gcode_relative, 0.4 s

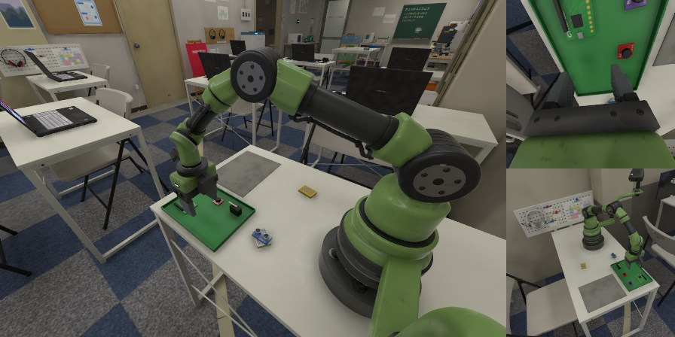R 381 109 63, -1 0 -100, 1 -100 0, 61. Camera 54 311 423, 50 -64 -58, -79 -61 0

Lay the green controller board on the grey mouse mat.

G91 G1 X11.5 Y2.3 Z-2.0
